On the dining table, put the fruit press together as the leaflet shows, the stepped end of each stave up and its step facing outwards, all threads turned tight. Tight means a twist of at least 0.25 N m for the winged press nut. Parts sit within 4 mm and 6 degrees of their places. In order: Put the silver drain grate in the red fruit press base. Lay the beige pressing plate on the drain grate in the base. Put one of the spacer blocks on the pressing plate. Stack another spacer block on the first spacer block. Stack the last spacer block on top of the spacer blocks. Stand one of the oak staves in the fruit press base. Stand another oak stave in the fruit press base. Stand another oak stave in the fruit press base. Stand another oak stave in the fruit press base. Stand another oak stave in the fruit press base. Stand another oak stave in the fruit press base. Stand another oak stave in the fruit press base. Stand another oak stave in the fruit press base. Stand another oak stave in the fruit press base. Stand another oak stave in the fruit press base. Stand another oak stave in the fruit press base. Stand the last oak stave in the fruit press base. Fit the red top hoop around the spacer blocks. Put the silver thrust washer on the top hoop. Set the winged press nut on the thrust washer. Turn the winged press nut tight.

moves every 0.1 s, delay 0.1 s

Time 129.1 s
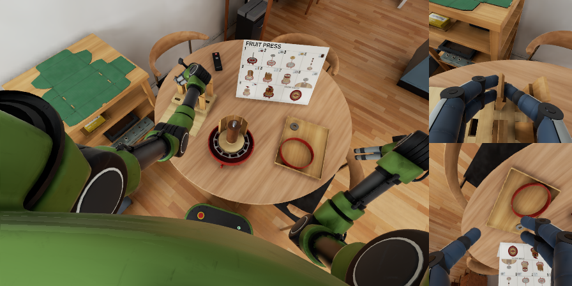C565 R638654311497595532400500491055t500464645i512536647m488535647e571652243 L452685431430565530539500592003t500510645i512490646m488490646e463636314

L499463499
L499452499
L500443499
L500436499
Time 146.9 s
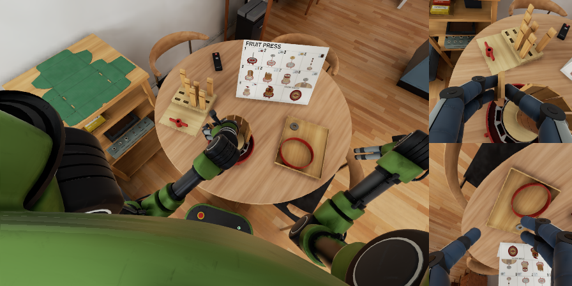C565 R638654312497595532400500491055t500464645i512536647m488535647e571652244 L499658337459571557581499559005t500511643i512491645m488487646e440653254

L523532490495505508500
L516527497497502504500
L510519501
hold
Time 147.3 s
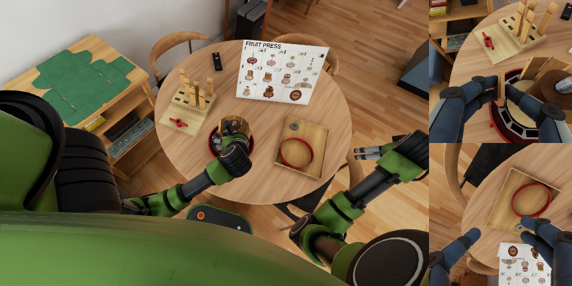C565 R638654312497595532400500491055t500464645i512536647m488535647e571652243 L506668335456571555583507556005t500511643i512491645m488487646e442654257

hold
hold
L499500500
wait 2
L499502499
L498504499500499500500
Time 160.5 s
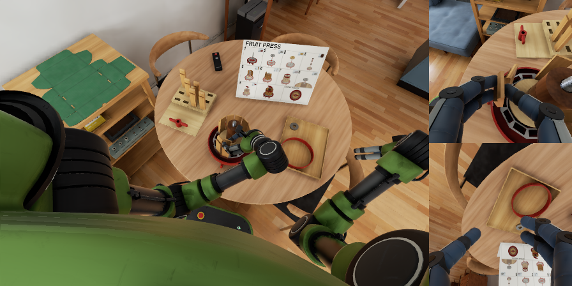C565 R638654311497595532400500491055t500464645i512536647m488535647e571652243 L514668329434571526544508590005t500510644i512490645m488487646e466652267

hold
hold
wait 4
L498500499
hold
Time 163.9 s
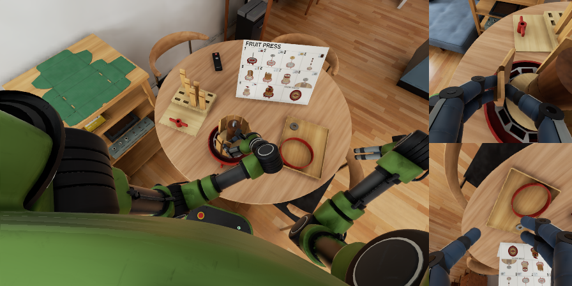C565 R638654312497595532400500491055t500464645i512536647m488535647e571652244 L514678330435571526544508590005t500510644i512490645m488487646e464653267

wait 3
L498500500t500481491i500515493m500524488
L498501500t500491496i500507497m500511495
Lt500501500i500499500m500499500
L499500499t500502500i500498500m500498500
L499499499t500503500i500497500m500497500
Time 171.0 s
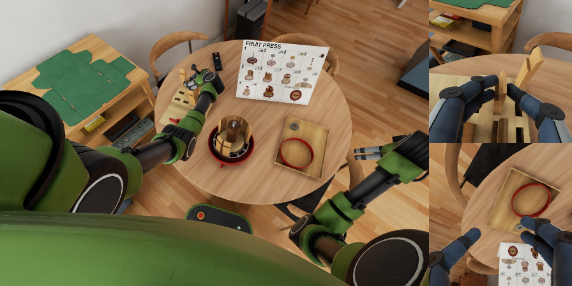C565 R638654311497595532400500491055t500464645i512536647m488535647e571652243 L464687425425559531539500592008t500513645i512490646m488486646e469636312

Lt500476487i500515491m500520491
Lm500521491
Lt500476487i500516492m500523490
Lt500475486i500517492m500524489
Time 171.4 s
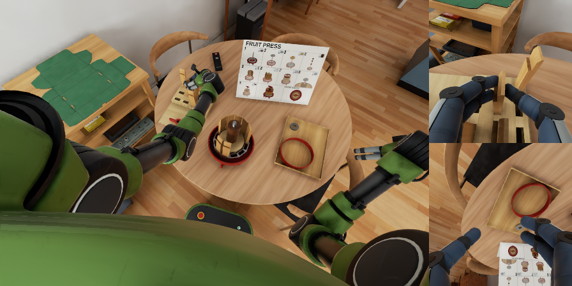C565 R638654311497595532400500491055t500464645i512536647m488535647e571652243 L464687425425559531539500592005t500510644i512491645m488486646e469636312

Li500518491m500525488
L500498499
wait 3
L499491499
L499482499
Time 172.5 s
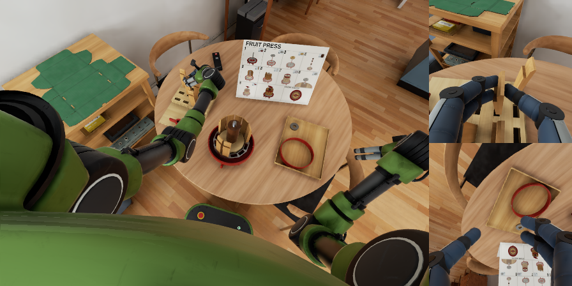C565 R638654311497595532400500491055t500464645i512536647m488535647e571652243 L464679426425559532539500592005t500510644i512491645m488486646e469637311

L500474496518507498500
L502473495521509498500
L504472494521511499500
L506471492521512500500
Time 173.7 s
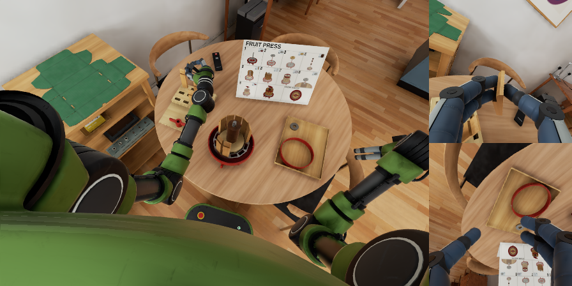C565 R638654311497595532400500491055t500464645i512536647m488535647e571652243 L475652417453526585571454553004t500510644i512491645m488486646e457652279

L518492463508522506500
L517495461506522507500
L515498458503522509500
L514501456500522510500
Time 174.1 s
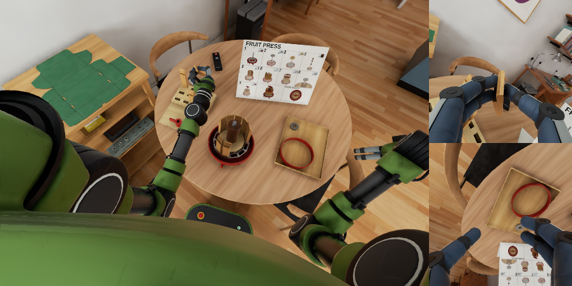C565 R638654311497595532400500491055t500464645i512536647m488535647e571652243 L483649404478514597586456526004t500510644i512491645m488486646e450654262

L512505455497521511500
L510508455495521511500
L508510455493519512500
L507511455491518513500
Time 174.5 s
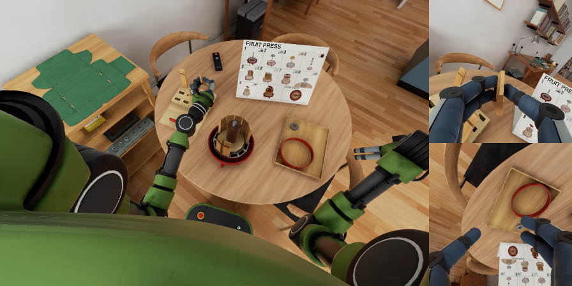C565 R638654311497595532400500491055t500464645i512536647m488535647e571652243 L488651389500516599595468505004t500510644i512491645m488486646e447653249

L506512456490517514500
L505513457489516514500
L504514459488515514500
L504515461487514514500
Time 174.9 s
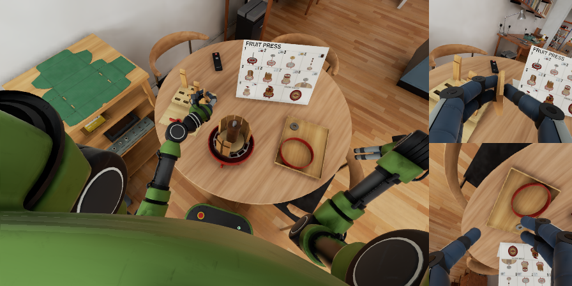C565 R638654311497595532400500491055t500464645i512536647m488535647e571652243 L490655376514526595598482490004t500510644i512491645m488486646e445652241

L505515463487513515500
L507515466487513515500
L510515469487513515500
L513515473488513515500
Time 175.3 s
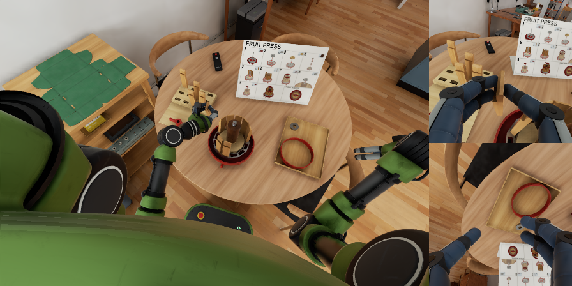C565 R638654312497595532400500491055t500464645i512536647m488535647e571652244 L493661362523545586597498475004t500510644i512491645m488486646e444650235

L517515478490510513500
L519514484493508509500t500477488m500526486
L520513488496504505500
L517510491
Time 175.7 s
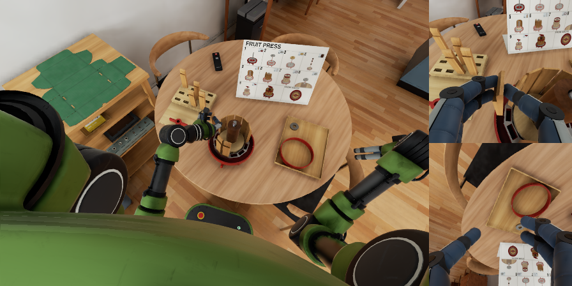C565 R638654312497595532400500491055t500464645i512536647m488535647e571652244 L498666355526557578593508464004t500510644i512491645m488486646e442651237

L512506494499501501500
hold
hold
L499500499
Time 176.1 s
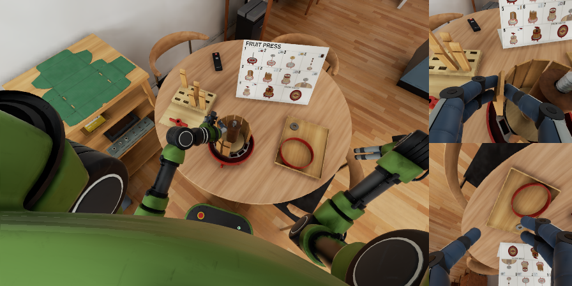C565 R638654311497595532400500491055t500464645i512536647m488535647e571652243 L502669353526559577592509463005t500510644i512491645m488486646e441651238

L499500499500500499500
hold
hold
hold
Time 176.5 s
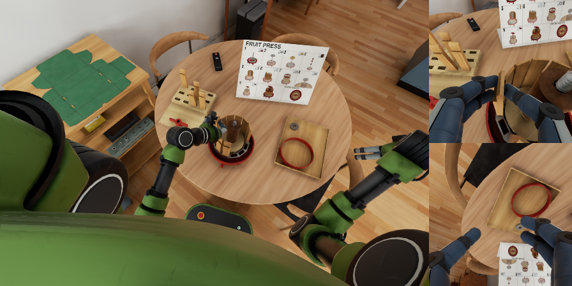C565 R638654311497595532400500491055t500464645i512536647m488535647e571652243 L502669353526559577592508463005t500510644i512491645m488486646e441651238

L499500500
L500502500500499500500
L500504500
L500506499
L499507499500499500500
L499506499
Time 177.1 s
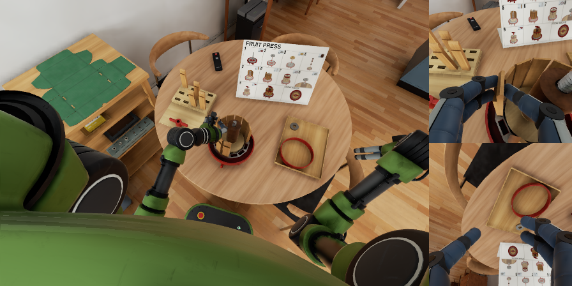C565 R638654312497595532400500491055t500464645i512536647m488535647e571652243 L503670353525559577593508463005t500510644i512491645m488486646e441651237

L499506499
L499506499
L500506499m500527485
L500506499
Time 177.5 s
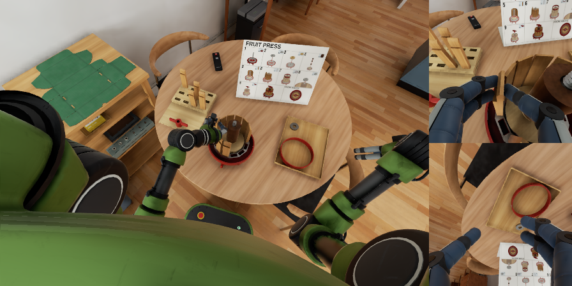C565 R638654312497595532400500491055t500464645i512536647m488535647e571652243 L502672353525559577593508464005t500510644i512491645m488486646e441651237

L500506499
L499506499
L499506499
L499506499
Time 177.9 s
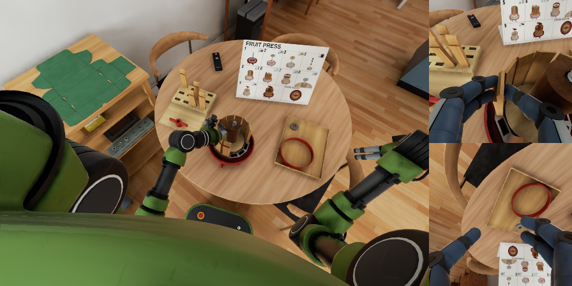C565 R638654312497595532400500491055t500464645i512536647m488535647e571652243 L503675353525559577593508464004t500510644i512491645m488487646e441651237

L499506499
L499506499
L499505499
L499505500
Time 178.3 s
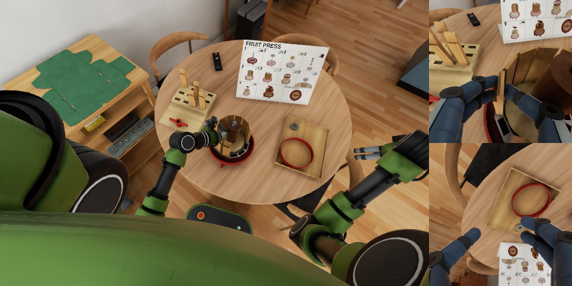C565 R638654312497595532400500491055t500464645i512536647m488535647e571652243 L503677353525559577593508464004t500510644i512491645m488487646e440650237

hold
hold
hold
L500501499t500483492i500513494m500521490
L500502499t500494497i500505498m500508497
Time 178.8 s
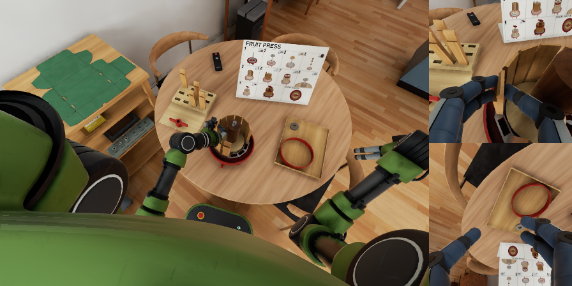C565 R638654312497595532400500491055t500464645i512536647m488535647e571652244 L502678354525559577593508464005t500510644i512491645m488487646e441650237

Lt500501500i500499500m500499500
L499501499t500502500i500498500m500498500
L499500499t500503500i500497500m500497500
L499496499i500497500m500497500
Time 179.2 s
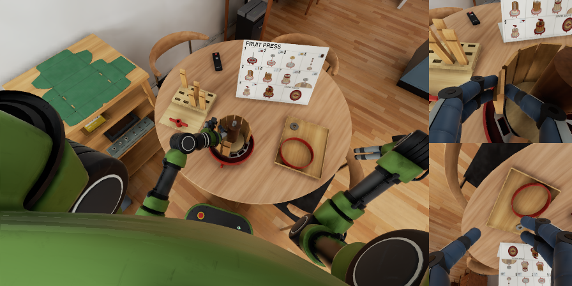C565 R638654312497595532400500491055t500464645i512536647m488535647e571652244 L503678354525559577593508464010t500514644i512488645m488484646e441651237

L499488499t500502500
L499479499t500503500i500496500m500499500
L499468501500499500500t500503501i500496501
L497462504500496500500t500503501
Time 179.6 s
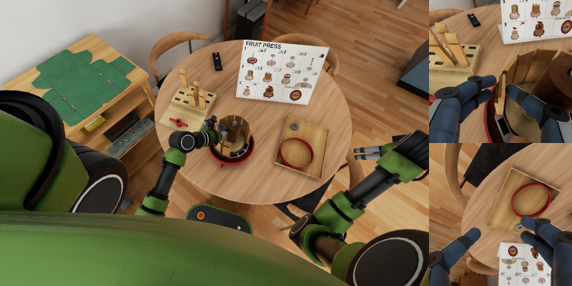C565 R638654311497595532400500491055t500464645i512536647m488535647e571652243 L502673353525559577593508464016t500517644i512484645m488482646e441651237

L491464517499490500500t500503501i500497501
L484471532498484500500
L478480546498479499500
L474486552498477499500
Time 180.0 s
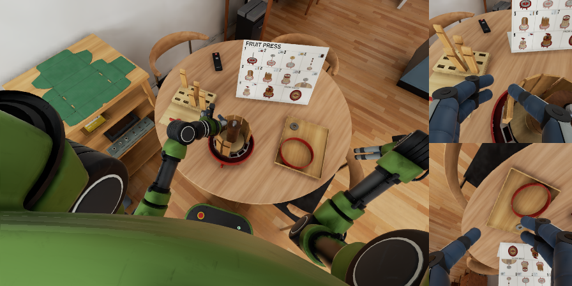C565 R638654312497595532400500491055t500464645i512536647m488535647e571652244 L498663362513560579597507478020t500519645i512482646m488482646e444653245

L472491555498476499500m500499500
L472494555497475499500
L472497555497475498500
L472498556498475498500
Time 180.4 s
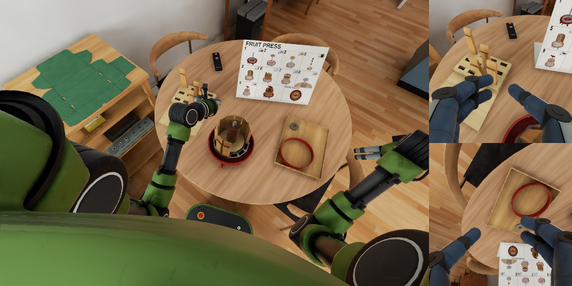C565 R638654311497595532400500491055t500464645i512536647m488535647e571652243 L490661378495563578600506502021t500519645i512482646m488481646e448654256

L472500556498475498500
L472500556498475499500
L472502556498476498500
L472502556499476498500
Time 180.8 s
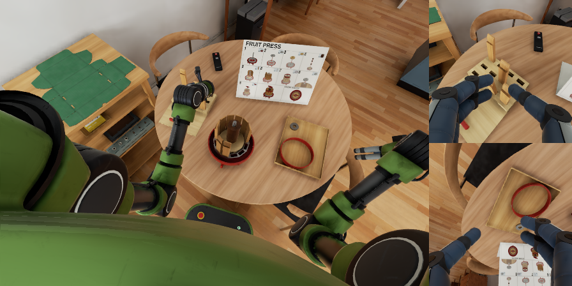C565 R638654311497595532400500491055t500464645i512536647m488535647e571652243 L479661400472566570594504534021t500519645i512482646m488481646e455653276

L472504556499476498500
L472505556499475498500
L472507556499475498500
L472509556499476497500
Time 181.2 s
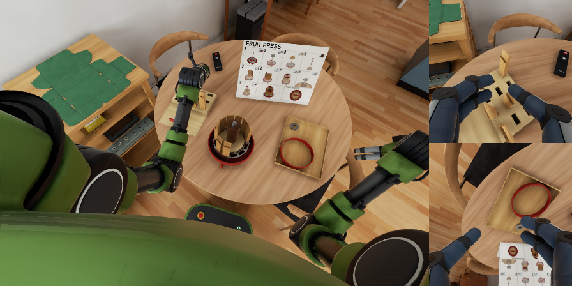C565 R638654311497595532400500491055t500464645i512536647m488535647e571652243 L469663418455568558581502559021t500519645i512482646m488481646e459647295

L473511555499476497500
L473514553500477497500
L476517547500479498500
L481521538500482498500
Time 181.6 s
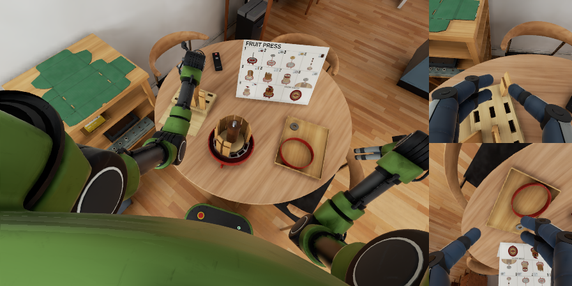C565 R638654311497595532400500491055t500464645i512536647m488535647e571652243 L460667436443570544562501579021t500519645i512482646m488481646e462636314

L488524524500487499500
L494525511
L498519502
hold
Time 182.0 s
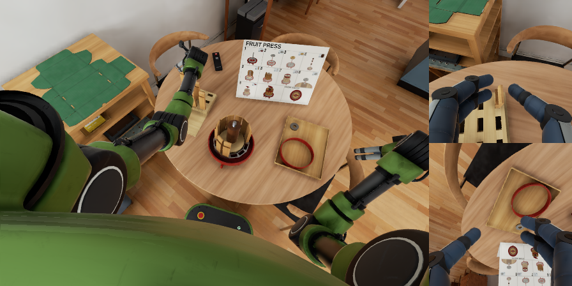C565 R638654311497595532400500491055t500464645i512536647m488535647e571652242 L457674442439570537552501585021t500519645i512482646m488481646e463630322

hold
L499500499500500499500
hold
hold
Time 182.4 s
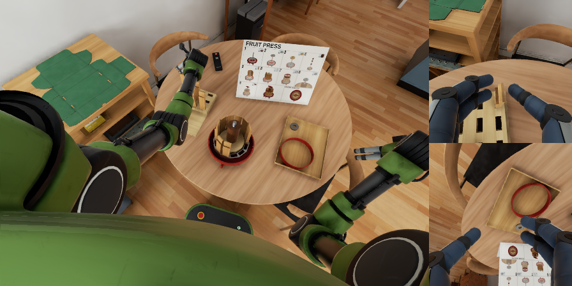C565 R638654311497595532400500491055t500464645i512536647m488535647e571652243 L457676442440571537552500585021t500519645i512482646m488481646e463629322

hold
L501503500
L501508501501499500500
L501512502
L501513501
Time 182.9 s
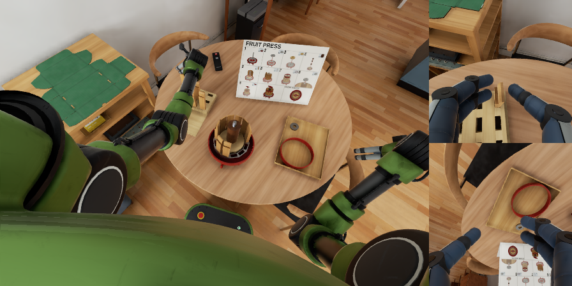C565 R638654311497595532400500491055t500464645i512536647m488535647e571652243 L457678443440571537552500586021t500519645i512482646m488481646e463628323

L500513500
L500513498
L499513497
L498513496
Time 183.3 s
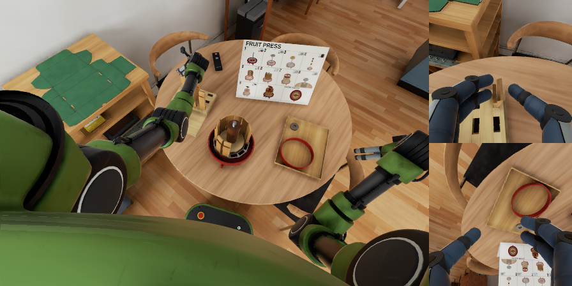C565 R638654311497595532400500491055t500464645i512536647m488535647e571652243 L457682443439571537551499586021t500519645i512482646m488481646e464627324

L498513496
L498511497
L499508498
hold
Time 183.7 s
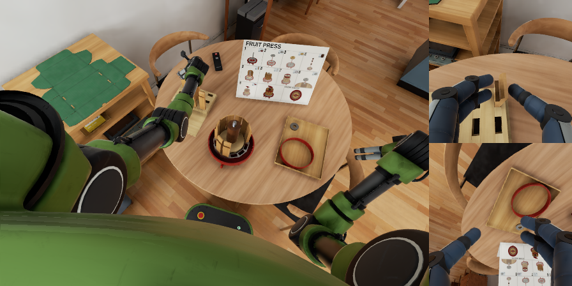C565 R638654311497595532400500491055t500464645i512536647m488535647e571652243 L457687442439571537551500586021t500519645i512482646m488481646e464627324

hold
hold
hold
Lt500496500i500504500m500504500
L499500499
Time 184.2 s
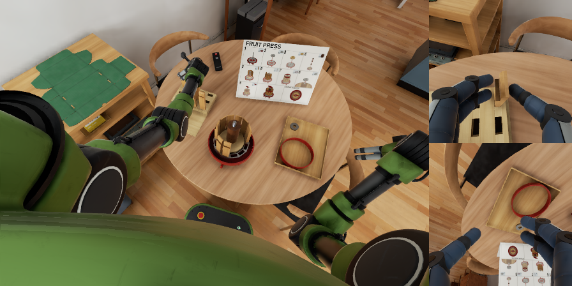C565 R638654311497595532400500491055t500464645i512536647m488535647e571652243 L457688442439571537551499586019t500519645i512482646m488482646e464627324

Lt500496500i500505500m500504500
Lt500496500i500505500m500504500
Lt500496500i500505500m500504500
Lt500496500m500504500
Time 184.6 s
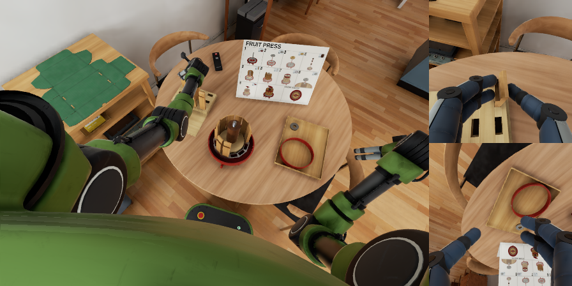C565 R638654311497595532400500491055t500464645i512536647m488535647e571652243 L457688443439571537551499586010t500514645i512488647m488486647e464627325

Lt500495498i500503499m500504499
Lt500484492i500511495m500512495
Lt500476486i500519490m500520490
Lt500479488i500517491m500518491
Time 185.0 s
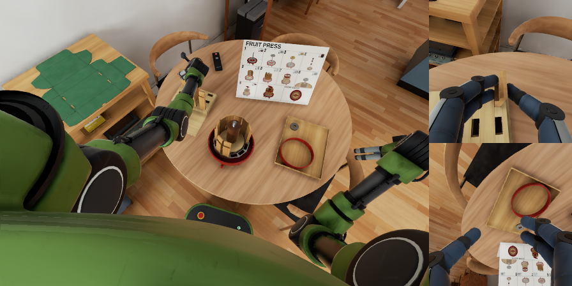C565 R638654311497595532400500491055t500464645i512536647m488535647e571652243 L457688443439571537551500586006t500511644i512489646m488487647e464627325

L500494499t500479489i500518491m500519491
L500487499t500478489i500520491m500520491
L500476499t500477488i500521490m500522490
L499466499
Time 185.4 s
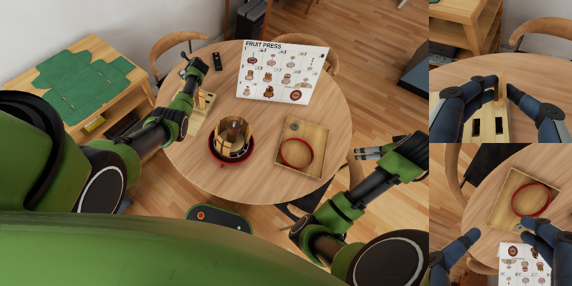C565 R638654311497595532400500491055t500464645i512536647m488535647e571652243 L457685442439571536551500586006t500511644i512489646m488487646e464628324

L498460491500502500500
L495458477500506500500
L494461460499511500500t500479489i500519491
L493466447499513500500
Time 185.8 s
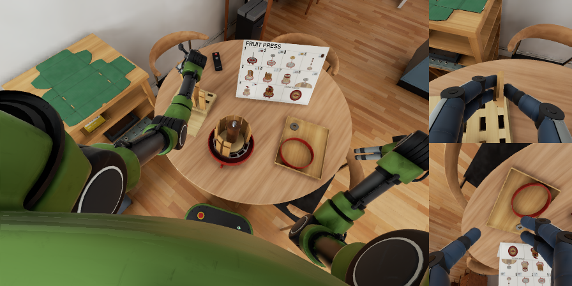C565 R638654311497595532400500491055t500464645i512536647m488535647e571652243 L456672437442571540556500583005t500510644i512490646m488486647e461636315

L495471439499514501500t500480490i500518491m500522490
L498475436499514501500
L502478435499515501500
L505480434499515501500
